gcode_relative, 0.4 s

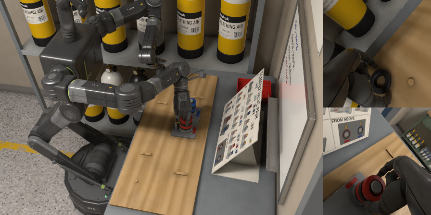R 545 -96 922, 0 0 -100, 31 -95 0, 37, tips 15 10 124, 15 80 125, 6 45 62, -10 43 56, -22 42 51. L 350 259 849, 0 0 -100, -31 -95 0, 46, tips 15 -5 124, 15 -88 125, 7 -44 74, -10 -40 66, -21 -39 60. Base. Camera 734 -1142 2049, -20 68 -70, 97 23 -5

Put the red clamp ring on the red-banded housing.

T1 G91 G1 X-1.2 Y-0.2 Z0.5 A0.3 B0.3 C45.2 S44.9
T1 M100 (thumb) -0.2 -3.3 0.0
T1 M100 (index) -0.1 7.5 0.0
T1 M100 (middle) 0.0 -2.5 8.1
T1 M100 (ring) 0.2 -3.6 4.4
T1 M100 (little) 0.9 -2.7 5.4
T2 G91 G1 X-0.4 Y-0.2 Z0.2 A0.0 B0.0 C0.0 S45.3
